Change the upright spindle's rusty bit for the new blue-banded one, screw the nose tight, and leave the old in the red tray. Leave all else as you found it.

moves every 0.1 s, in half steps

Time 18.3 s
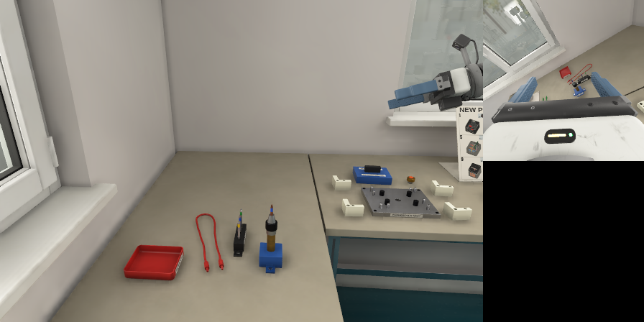C522 R583544440406529518528538588110e672495348

R500500500500500500497
R493506501500500496500
R479518500503498490488
R459538501505496478500
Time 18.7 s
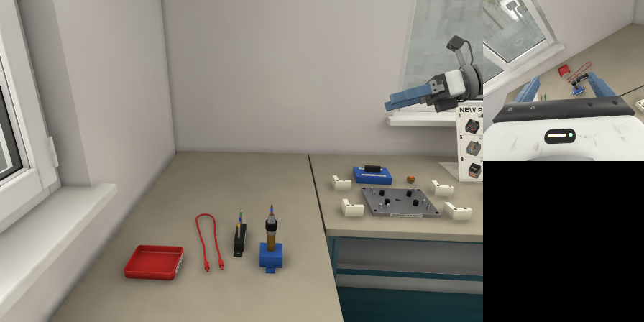C522 R580547440407533517529535589098e672495350

R437558503507494465491
R424570502510492456500
R418576501511490454491
R416576500509488453500
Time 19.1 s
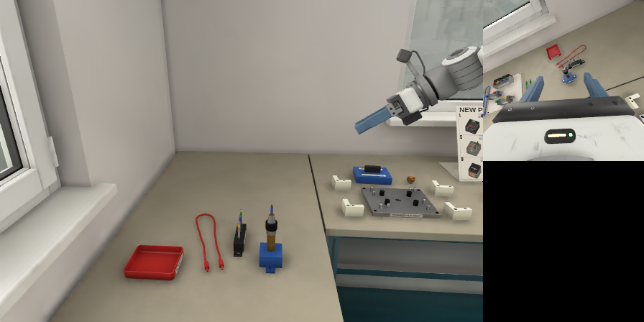C522 R564562440422560515532519593080e668493364

R416578500508486452493
R416578500508484452500
R418576501505484453493
R420576501504482454500
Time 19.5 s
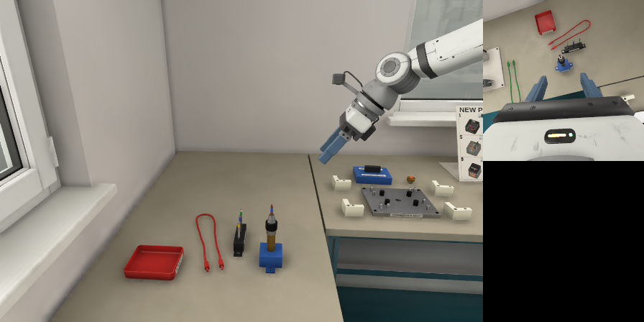C522 R546578441446584510525505597067e649494381

R422576501502482454496
R422574501502482454500
R420572501499480454500
R423572500498480456500
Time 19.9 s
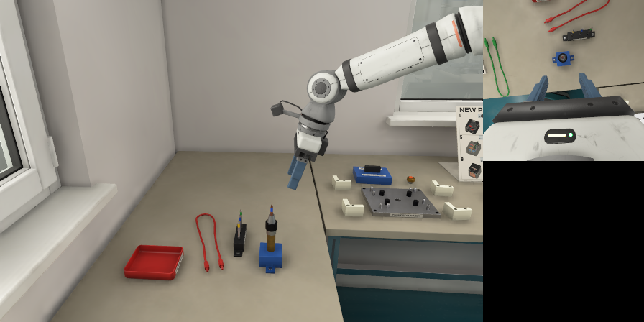C522 R529594441477597504511499599062e622504394

R428568500498480458500
R441552500496484466500
R462534500496488478497
R479516500498494490500
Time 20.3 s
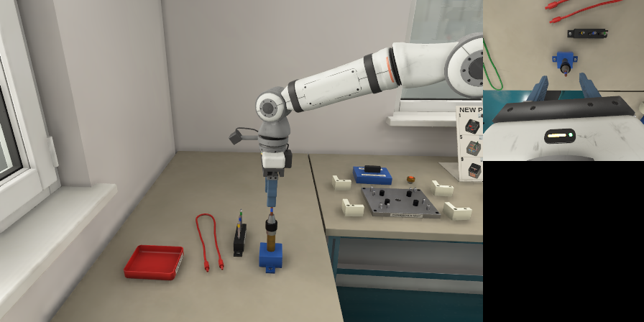C522 R518604441499600500500500600061e600520401

R491506500500498496500
hold
hold
hold
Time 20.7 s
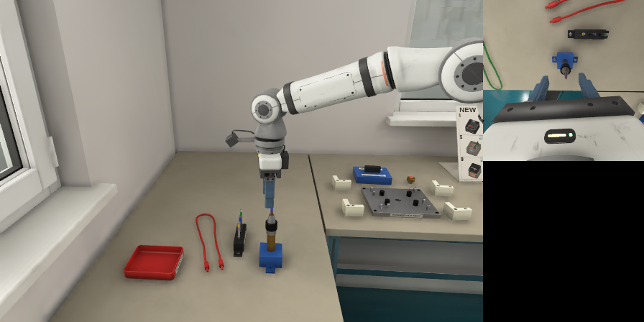C522 R517605441500600500500500600059e598522402

hold
hold
R505514503500500500493
R509530505500500500485
R512556507
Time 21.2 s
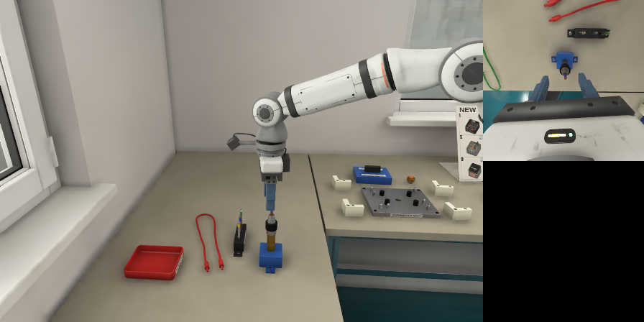C522 R518608442500600500500500600054e598522402

R513574505
R508576502
R502566501
R500544500
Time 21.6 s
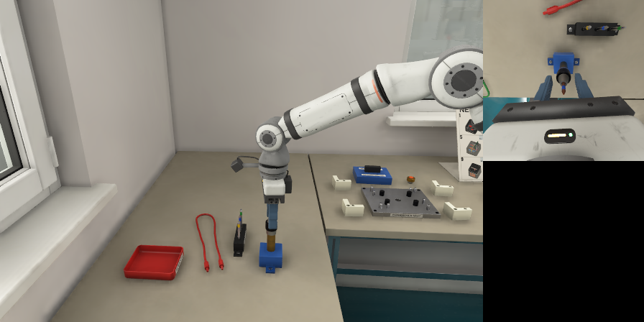C522 R520623443500600500500500600044e595526404

R500526500
hold
R500502500
R500500500500500500460
R500500500500500500460
R500498500500500500460
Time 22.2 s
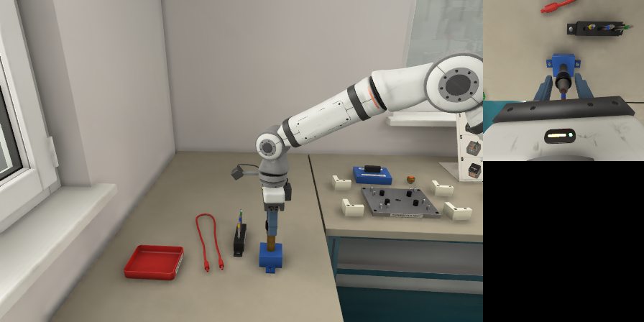C522 R520626443500600500500500600044e594527405

hold
hold
hold
R501500498500500500464
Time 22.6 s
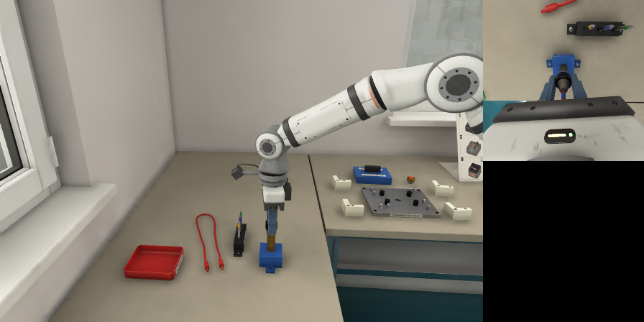C522 R520626443500600500500500600030e594527405

hold
R501500498500496500500
R500500500500482500500
R500500500500464500500
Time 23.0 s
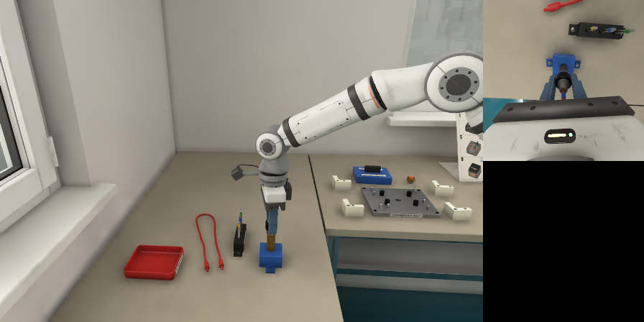C522 R520626443500600500491500600029e594527405

R500500500500440500500
R501500498500418500500
R503500499500402500500
R503500499500394500500
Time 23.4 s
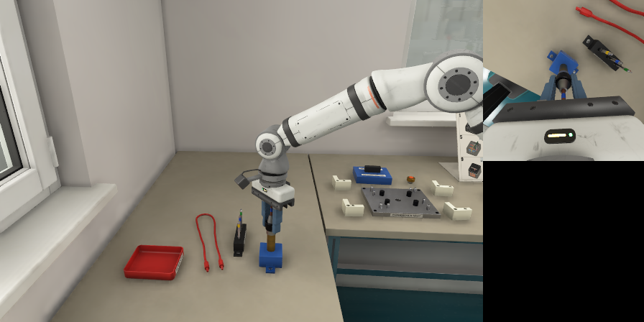C522 R520626443500600500435500576029e594527405

R503500499502392501500
R503500499502392501500
R503500499502392501500
R503500499502392501500
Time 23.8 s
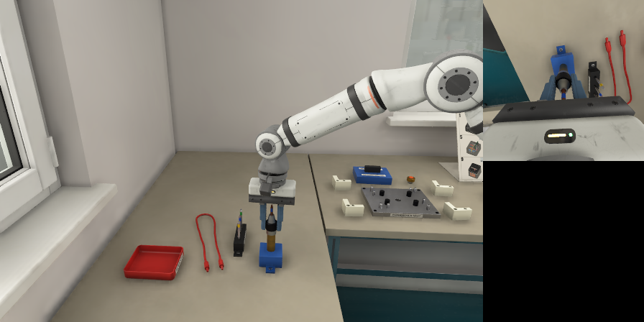C522 R520626443500600500400500507028e594527405

R503500499502392501500
R503500499502392501500
R503500499502392501500
R503500499502392501500
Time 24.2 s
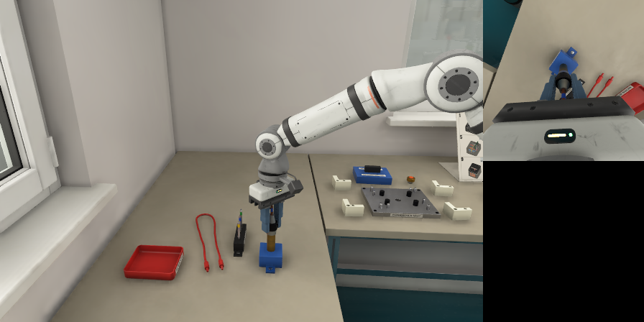C522 R520626443500600500425500433028e594527405

R503500499500392500500
R503500499500392500500
R503500499502392501500
R503500499502394501500
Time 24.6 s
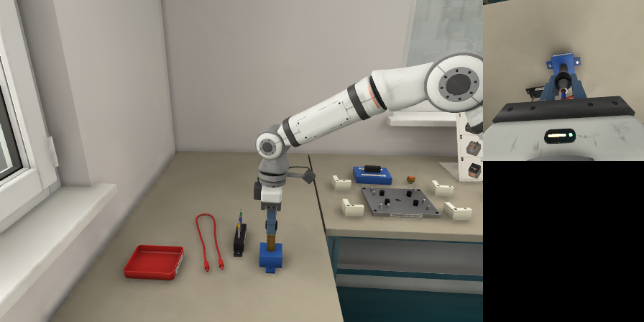C522 R520626443500600500495500400028e594527405

R503500499500412500500
R503502499500436500500
R503502499500466500500
R503502499500488500500
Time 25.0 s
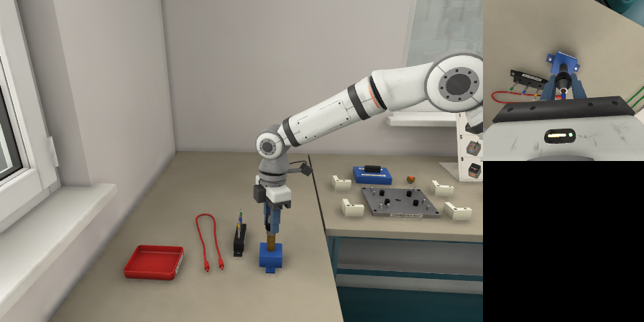C522 R520626443500600500534500406028e594527405

hold
hold
R503502499500500500516
hold
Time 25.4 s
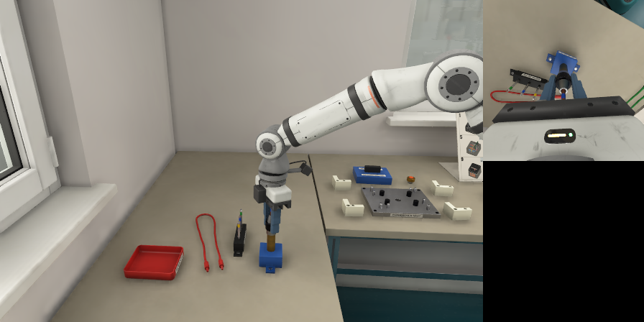C522 R520626443500600500535500406034e594527405

hold
hold
R499496502
R497490501499502506500
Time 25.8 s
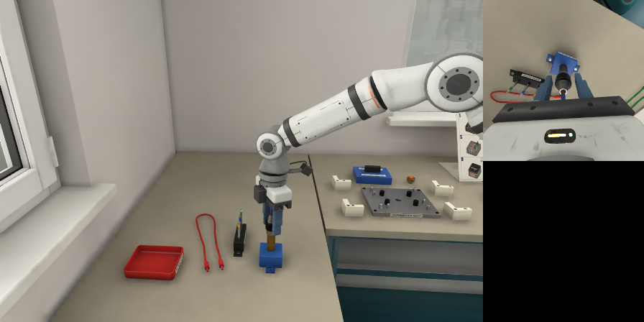C522 R520626443500600500535500406044e594527405

R497482501496504516497
R498472499494508528500
R498464499490510540491
R496464500486510547500
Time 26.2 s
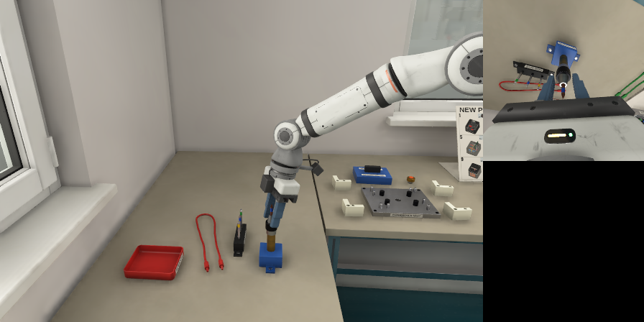C522 R519620442476597495529502404035e602520405

R496468500485508549492
R496472500484508546500
R497474501486510543497
R497480501489508533500
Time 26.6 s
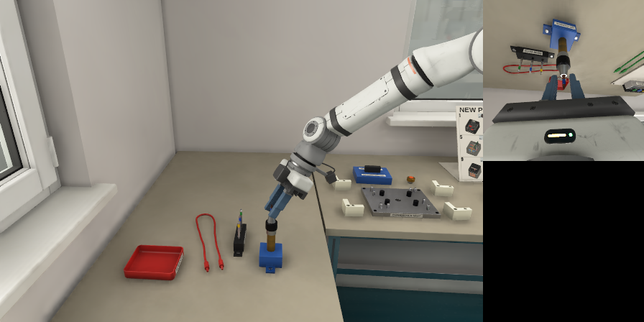C522 R518615442446583489522501402024e612513405

R497488501493504521476
R498494499496502512500
R500498500498500504500
hold
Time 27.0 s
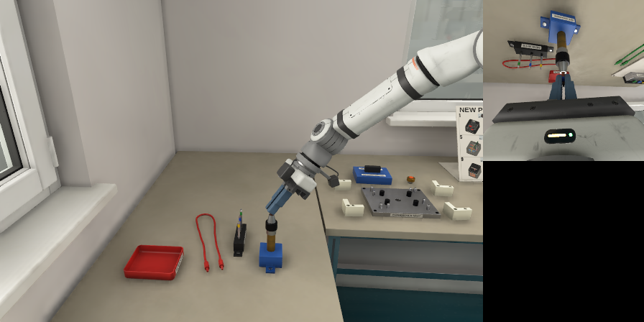C522 R518613442440579487521500402005e614512406

hold
hold
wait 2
R499494502
R499486502
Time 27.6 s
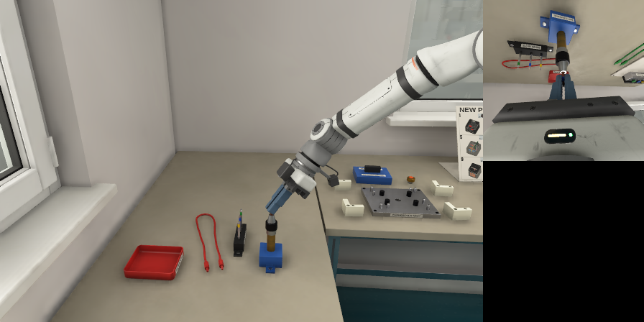C522 R518613442440579486521499402005e614512406

R500468500
R501450503
R501438503
R499436502
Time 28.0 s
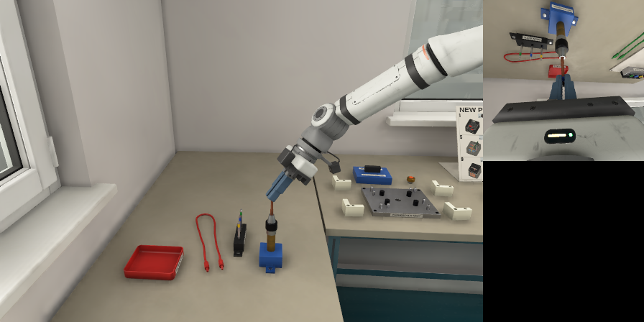C522 R518603442440579486521499402004e617509404

R499438502
R499442502
R494454499504496500500
R481468497511488501500
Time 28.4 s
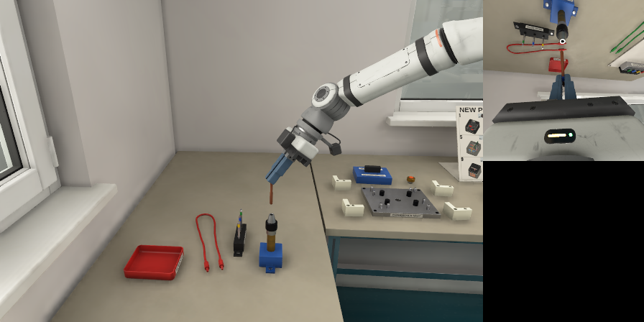C522 R517592442440579487523502403004e621506401

R453490495529474504500
R425510492547458505500
R410522490557448503500
R404526492560446502500
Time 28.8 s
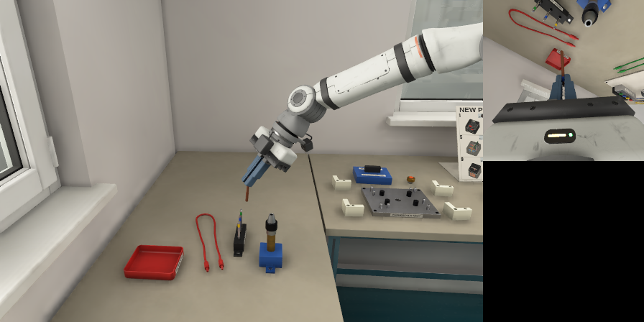C522 R501594441441581496552534422004e612511400

R409532492560444502500
R413538492559444500500
R418546492558444497500
R420552493559444495500
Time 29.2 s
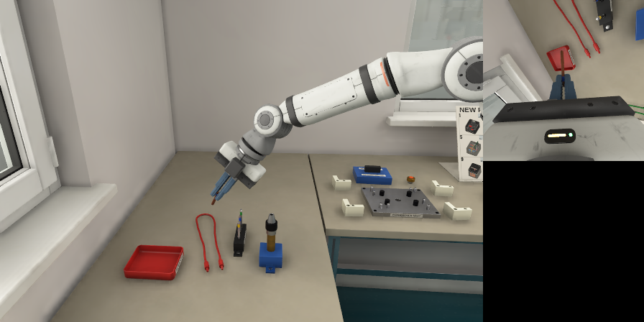C522 R483603440442582507577557470004e598521400

R422558493560442494500
R426560494559444491500
R429564494560444489500
R430566495559444486500
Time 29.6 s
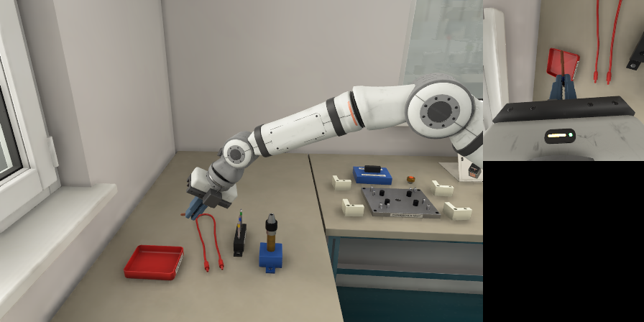C522 R467616439444581518582550529004e584536399

R432570496559444484500
R432572496557444483500
R435570495555446482500
R443564497551452482500
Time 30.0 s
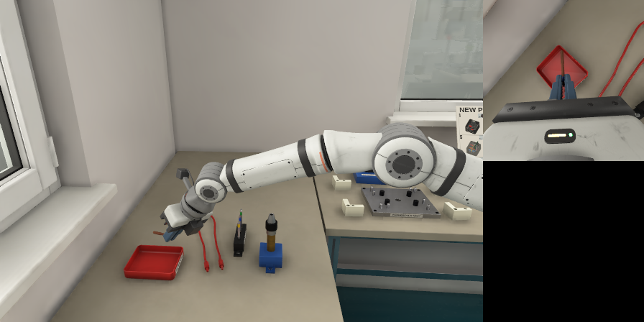C522 R452631438446579529565517574004e572558397

R459546496539464487500
R474528498525478491500
R487512500512490495500
R496506500504496497500
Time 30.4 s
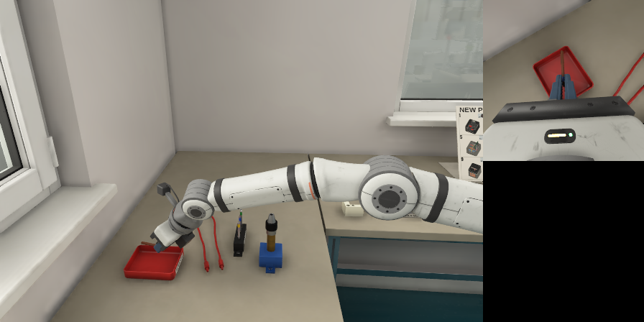C522 R447637438447578533554500584004e567573395

R498502499
hold
hold
hold
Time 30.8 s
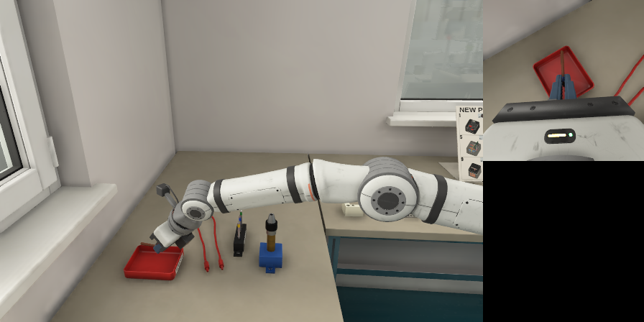C522 R447637438447578533553500585004e566574395

R502506501
R500516500
R499532502
R497540501
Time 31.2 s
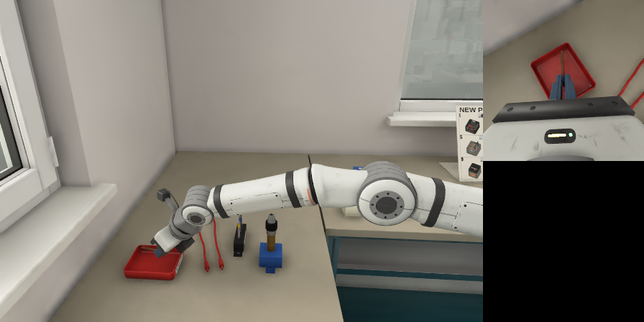C522 R447642438447578533553500585004e566576395

R499540502
R500532500
R502520501
R500510500
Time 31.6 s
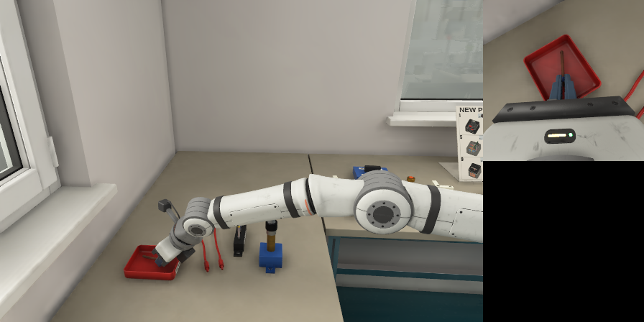C522 R447648438447578533553500585004e565581395

hold
hold
hold
R501500498500500500515
hold
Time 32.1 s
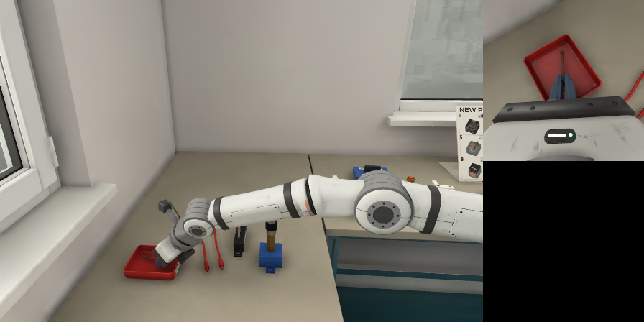C522 R447648438446578533553500585004e565581395

hold
R502500501
hold
hold
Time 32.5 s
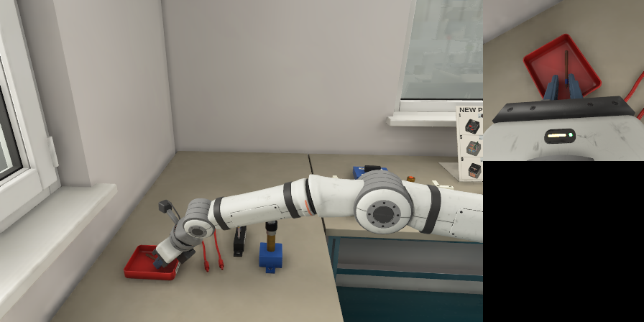C522 R447648438447578533553500585019e565581395

R500490500
R500474500
R504450502496504503500
R511422506487514507500
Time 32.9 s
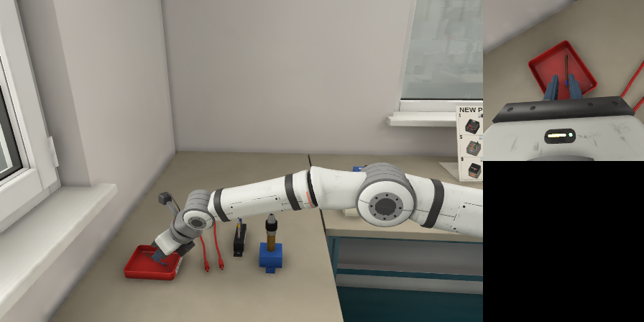C522 R447641438446578533555503583019e566577395

R525416513474528511500
R539430521458544516500
R548452525448554517500
R551464527445558518500
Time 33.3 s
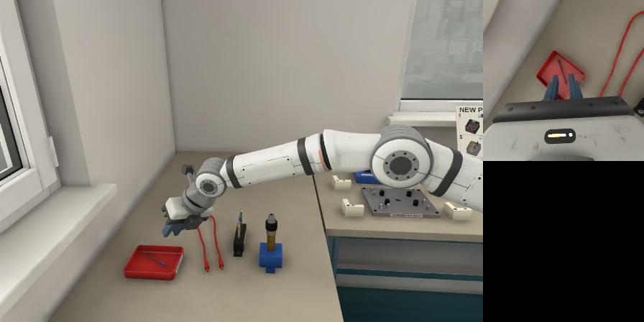C522 R455627443446580526577533555019e572559399

R555472529446558516500
R556476530447560515500
R556480530447560515500
R556482530446560512500
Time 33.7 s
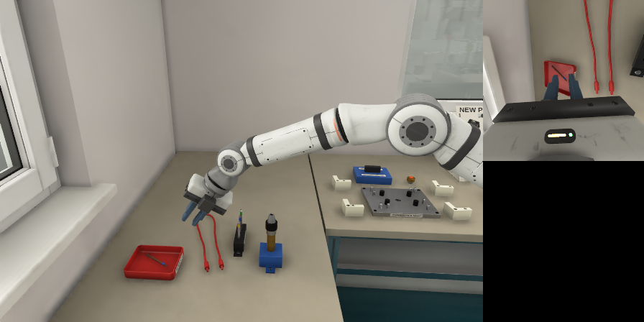C522 R467623449446582518584555500019e579546404

R558484531445560509500
R558488531446560508500
R558492531447560506500
R558494531447560506500
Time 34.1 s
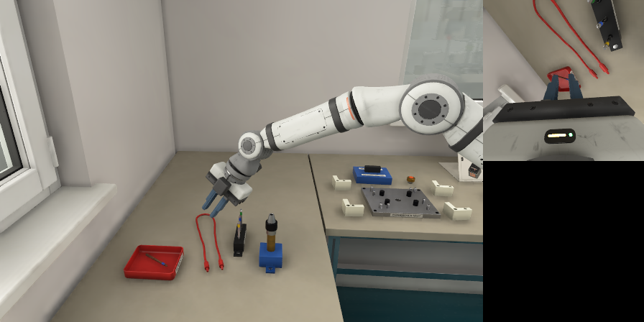C522 R480620455447584509567548443019e587538409

R558498531446560503500
R558502531447560501500
R556506532448560500500
R555512529451558499500
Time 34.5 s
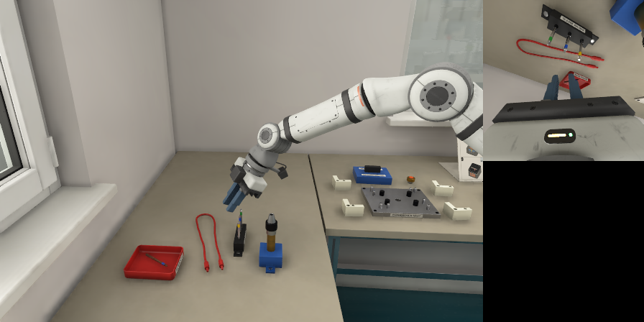C522 R492621462447585500531519407019e593534414

R544512524458548498500
R530508516471532498500
R516506508485518499500
R509502505494508499500
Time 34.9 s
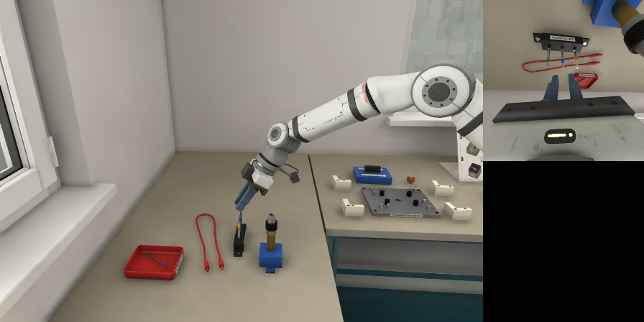C522 R498623465447585496510501400019e597533418

hold
R501500498498500499500
hold
R500500500
hold
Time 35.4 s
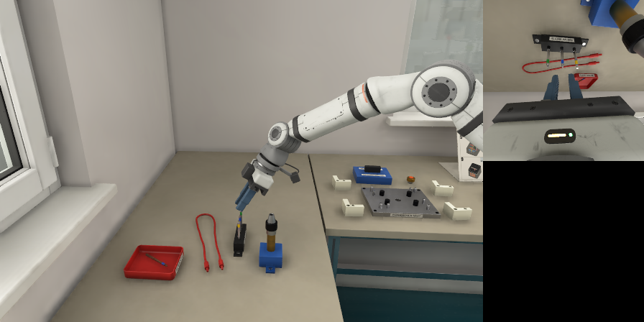C522 R498623465447585495509500400019e597533418

R500504500
R498512499502500501500
R498524499
R499534497
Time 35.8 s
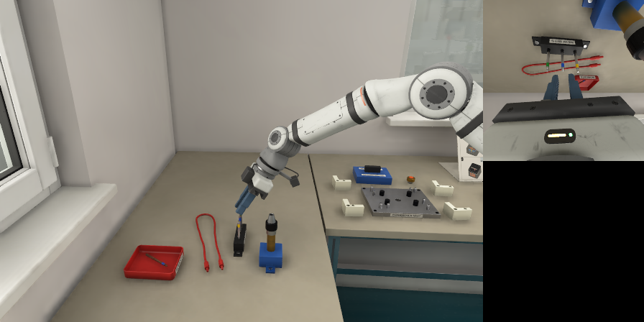C522 R498627464447585495509500400019e596534418

R498540499
R498538499
R500528500
R502514501
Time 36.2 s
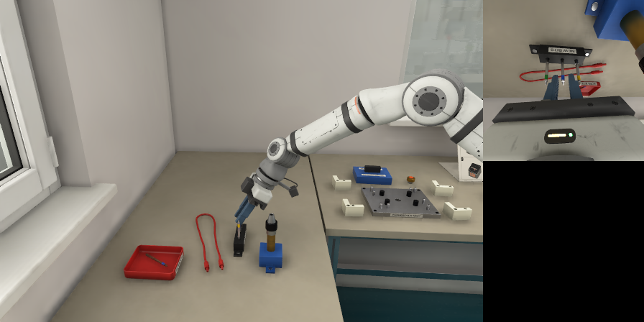C522 R498634464447585495509500400019e594537420

R502506501
hold
hold
R501500498500500500481
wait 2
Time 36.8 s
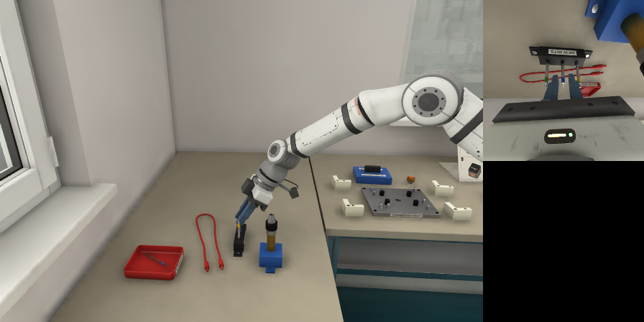C522 R498634464447585495509500400019e594538420

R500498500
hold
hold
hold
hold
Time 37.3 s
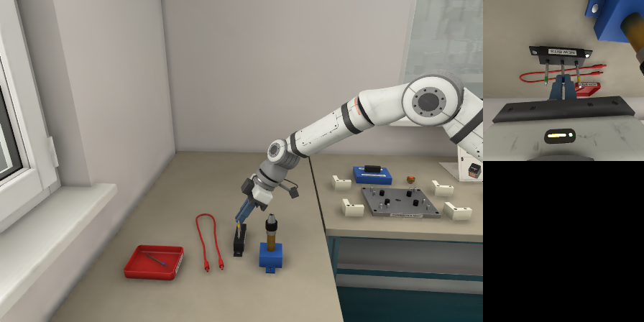C522 R498634464447585495509500400005e594538420

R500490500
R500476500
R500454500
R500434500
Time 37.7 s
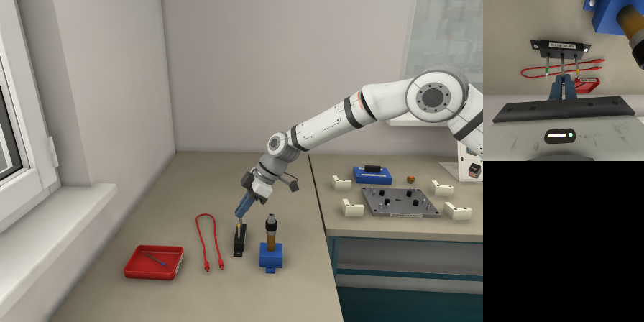C522 R498628464447585495509500400006e595535419

R501416498
R501406498
R504398497
R508396493
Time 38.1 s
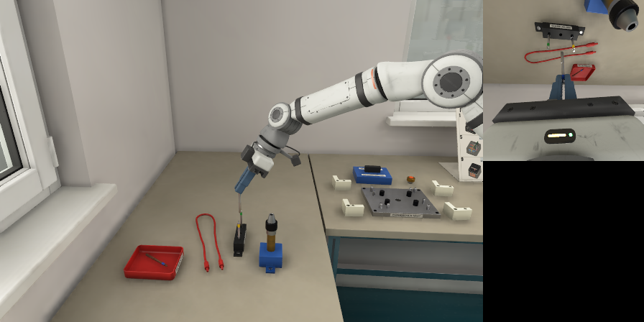C522 R498607464447585496509501400005e600528415

R524406476
R540422455
R558450438
R566478431
